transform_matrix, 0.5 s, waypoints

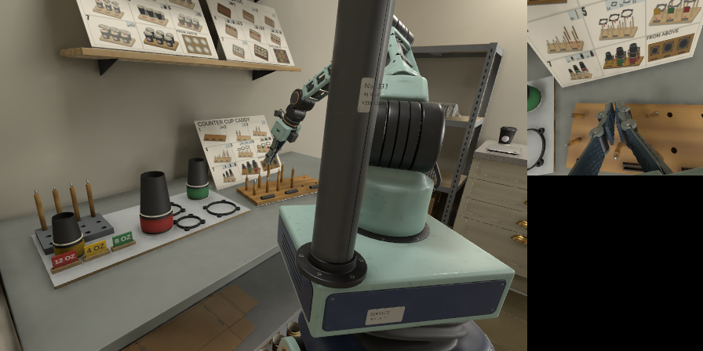R 724 68 135, 39 31 -87, 63 -78 1, 4. Camera -369 276 445, 93 -16 -33, -16 -99 4
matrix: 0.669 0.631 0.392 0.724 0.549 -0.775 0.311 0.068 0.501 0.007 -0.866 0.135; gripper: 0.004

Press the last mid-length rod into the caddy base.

matrix: 0.670 0.629 0.394 0.723 0.548 -0.778 0.308 0.067 0.500 0.010 -0.866 0.113; gripper: 0.000
